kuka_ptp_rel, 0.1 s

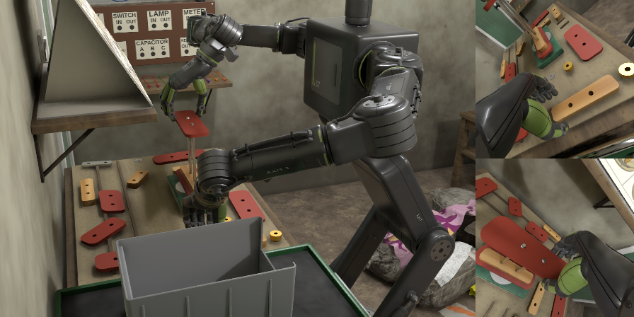R joints 94 24 -80 115 60 -101 82, 458 -38 219, 2 -8 -100, 100 3 1, 49, tips 15 17 124, 22 81 126, 4 81 126, -12 90 122, -28 85 110. L joints 90 57 -107 82 131 -61 -80, 479 273 54, -1 0 -100, -1 100 0, 54, tips 15 -12 124, 21 -81 125, 4 -82 125, -12 -81 121, -27 -84 109. Torso joints 464. Base. Camera 701 1181 630, -27 -88 -40, -95 30 -1

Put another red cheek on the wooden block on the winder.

R: PTP_REL {A1 0.13, A2 -0.01, A3 -0.14, A4 -0.09, A5 0.06, A6 0.15, A7 0.01}
R: GRIP(34.4)
